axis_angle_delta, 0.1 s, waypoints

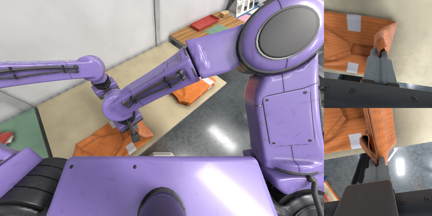R 268 126 1022, 0 0 -100, 64 -77 0, 4. L 418 249 1022, 0 0 -100, 64 -77 0, 4. Base. Head 0 62. Camera 115 0 1500, 47 0 -88, 0 -100 0

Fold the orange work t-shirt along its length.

right position: 0.1 -0.1 0.0; rotation: 0.99 0.05 0.13 0.5; gripper: 0.3
left position: 0.2 -0.1 0.0; rotation: -0.29 -0.88 0.38 0.1; gripper: 0.4
base: 0.0 0.0 0.6
head: -0.1 0.0
